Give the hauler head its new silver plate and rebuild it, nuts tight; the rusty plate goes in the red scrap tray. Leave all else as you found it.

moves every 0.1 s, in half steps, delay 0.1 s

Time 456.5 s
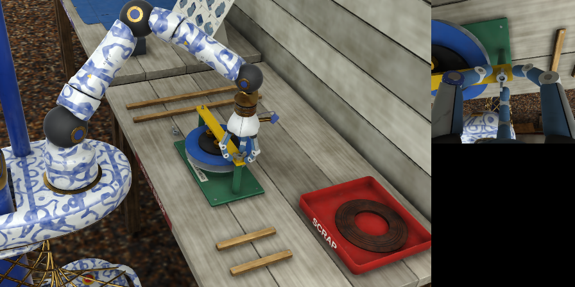C537 R531724537499600500477499403045t500469646i525514646m472519646e458635561

R491468516501478498500m501498500
R477438536500460500500m506497500
R456446564500442500500i501501500
R442474586499430502500
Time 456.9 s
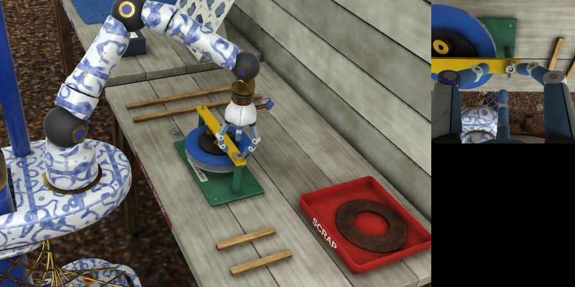C537 R528715542500600500497500400052t500466646i528516646m469518646e454631560

R432494599499426502500
R431498601499428502500e437474498
R431500601502428501500e444478497
R433500602501428503500e453482492
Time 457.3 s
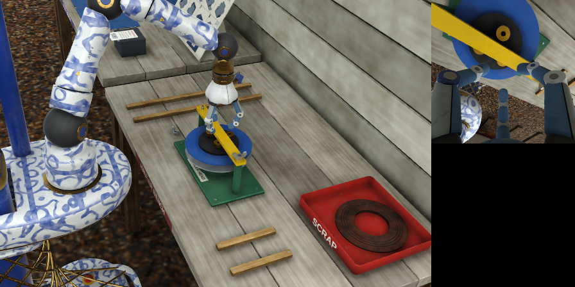C537 R514714562500600499549499413052t500466646i529517646m470517646e439623559

R433500602499428502500e460486491
R431500601499428502500e465490495
R431500601502428501500e470494500
R433500602502428501500
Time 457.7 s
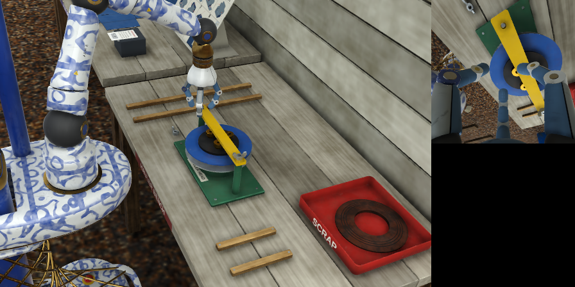C537 R497714586500600499590499456052t500466646i529517646m470517646e428620558

R433504602501426503500
R435512598501424503500
R445540585502418501500
R456572566502416501500
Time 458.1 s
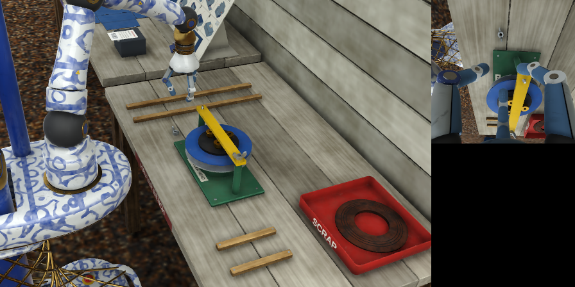C537 R484718607500600499599500512052t500466646i529517646m470517646e425622562

R475596537501424503500
R492604514501436503500
R500590500502452501500
R501568498503466499500e517522525
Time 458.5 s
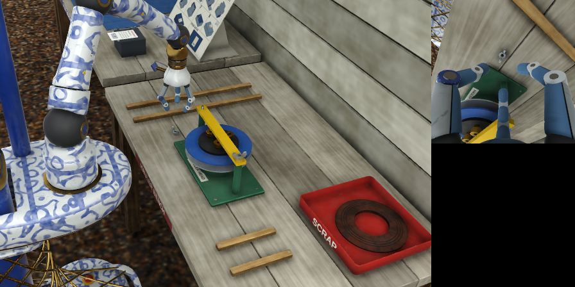C537 R480738612499600499582501557052t500466646i529517646m470517646e430628570

R499538497501482498500
R501512498500494500500
hold
hold
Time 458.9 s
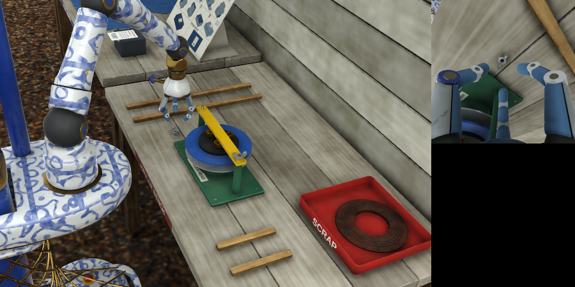C537 R480743612499600499577501564052t500466646i529517646m470517646e431629572

hold
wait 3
R503498499
hold
hold
